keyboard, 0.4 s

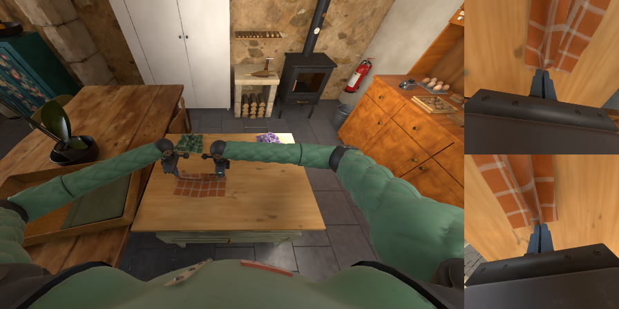R -55 747 473, 0 100 0, 4 0 100, 2. L -309 746 484, 0 100 0, -4 0 -100, 2. Base. Head 0 50. Camera 1609, 0 77 64, 100 0 0

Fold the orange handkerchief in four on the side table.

R> r13 w36 x2 L> d1 r13 w35 x1
